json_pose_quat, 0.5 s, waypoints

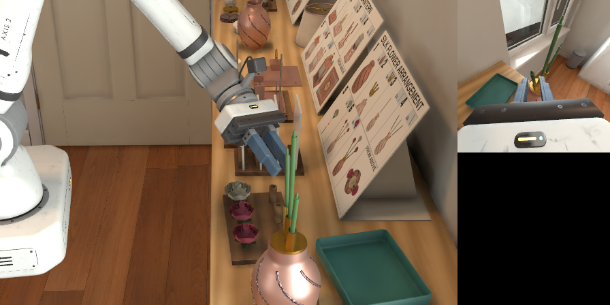R 549 -212 1028, 39 -79 -48, -82 -53 20, 24. Base. Camera 327 -1159 1613, 12 86 -50, 99 -14 0
{"arm": {"position": [0.549, -0.212, 1.028], "rotation": [0.317, 0.779, -0.364, 0.400], "gripper": 0.024}, "base": [0.000, 0.000, 0.000]}

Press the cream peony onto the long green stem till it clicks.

{"arm": {"position": [0.515, -0.040, 0.964], "rotation": [0.215, 0.809, -0.383, 0.391], "gripper": 0.064}}
